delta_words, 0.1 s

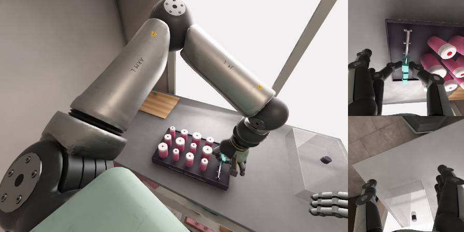R 450 440 58, 0 100 0, -76 0 65, 126, tips 0 -75 145, 23 74 147, 0 74 147, -23 74 147. L 196 507 276, -5 99 15, -92 -10 38, 8, tips 0 13 144, 23 -78 146, 0 -13 146, -23 -78 145. Base. Head 40 44. Camera 589, 0 69 72, 100 0 0

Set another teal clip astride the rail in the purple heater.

R tipaway 0 L down 6 away 3 close 8t500487494i500500500m500521490r500500500 B500500500
